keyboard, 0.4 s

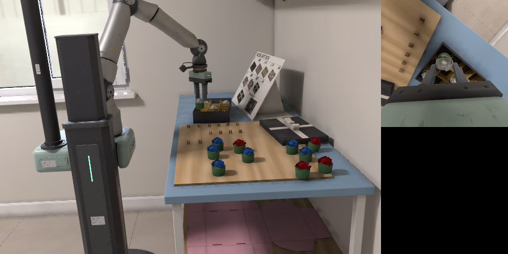R 28 363 1654, 0 100 0, -60 0 80, 42. Camera 475, -2 29 96, 100 6 0

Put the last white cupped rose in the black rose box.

> a1 f14 x2
